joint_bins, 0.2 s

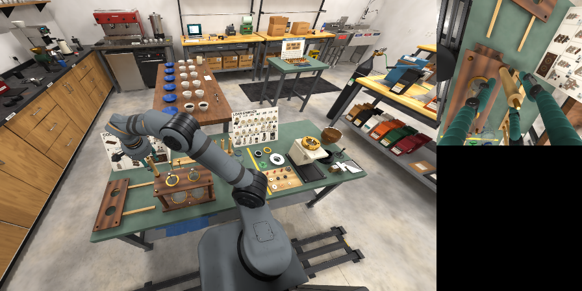R joints 2 -60 44 65 -32 75 65, 523 385 349, 21 2 -98, 40 91 11, 56. Torso joints 879. Base. Camera 17 150 953, 66 -16 -73, -23 -97 0

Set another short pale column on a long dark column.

127 129 125 128 127 132 126 112 128 128 128 128
